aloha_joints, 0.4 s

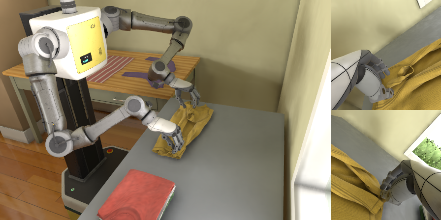R joints 18 24 -30 114 1 -76 39, 634 -187 42, 21 1 -98, 98 5 21, 0, tips 18 46 133, 25 60 135, 7 59 134, -11 55 131. L joints 70 45 -104 125 10 -88 121, 585 103 63, 25 3 -97, -96 -12 -25, 35, tips 14 -25 134, 25 -76 135, 7 -76 135, -11 -77 131. Torso joints 702. Base. Camera 969 -893 700, -39 76 -53, 90 43 -5
[1.221, 0.791, -1.814, 2.174, 0.182, -1.540, 2.116, 0.33, 0.014, -0.025, 0.134, 0.025, -0.076, 0.135, 0.007, -0.076, 0.135, -0.011, -0.077, 0.131, 0.313, 0.411, -0.516, 1.988, 0.016, -1.322, 0.681, 0.00, 0.018, 0.046, 0.133, 0.025, 0.060, 0.135, 0.007, 0.059, 0.134, -0.011, 0.055, 0.131, 0.702, 0.000, 0.000, 0.000]

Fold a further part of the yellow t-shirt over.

[1.277, 0.848, -1.802, 2.223, 0.255, -1.451, 2.051, 0.36, 0.014, -0.024, 0.134, 0.025, -0.077, 0.135, 0.007, -0.077, 0.135, -0.011, -0.078, 0.131, 0.313, 0.411, -0.516, 1.989, 0.016, -1.323, 0.681, 0.00, 0.018, 0.055, 0.129, 0.023, 0.053, 0.132, 0.007, 0.058, 0.134, -0.011, 0.055, 0.131, 0.701, 0.000, 0.000, 0.000]
